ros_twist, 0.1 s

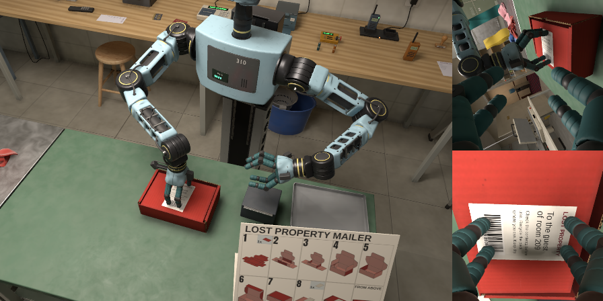R 500 -7 907, 2 0 -100, -99 -15 -2, 78, tips 19 -47 131, 19 47 131, -19 47 131, -19 -48 131. L 402 209 1032, 31 -90 -31, 17 37 -91, 49, tips 18 33 131, 19 -33 131, -19 -33 131, -19 33 131. Base. Camera 1076 388 1882, -63 -25 -74, -42 91 5

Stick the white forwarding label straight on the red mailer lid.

right_twist: {linear: {x: -0.007, y: -0.016, z: 0.177}, angular: {x: 0.07, y: -0.14, z: -0.02}}
right_gripper: {position: 0.078}
right_thumb: {thumb_x: 0.000, thumb_y: 0.000, thumb_z: 0.000}
right_index: {index_x: 0.000, index_y: 0.000, index_z: 0.000}
right_middle: {middle_x: 0.000, middle_y: 0.000, middle_z: 0.000}
right_ring: {ring_x: 0.000, ring_y: 0.000, ring_z: 0.000}
left_twist: {linear: {x: 0.006, y: 0.002, z: -0.003}, angular: {x: 0.00, y: 0.00, z: 0.00}}
left_gripper: {position: 0.050}
left_thumb: {thumb_x: 0.000, thumb_y: 0.000, thumb_z: 0.000}
left_index: {index_x: 0.000, index_y: 0.000, index_z: 0.000}
left_middle: {middle_x: 0.000, middle_y: 0.000, middle_z: 0.000}
left_ring: {ring_x: 0.000, ring_y: 0.000, ring_z: 0.000}
cmd_vel: {linear: {x: 0.000, y: 0.000}, angular: {z: 0.00}}
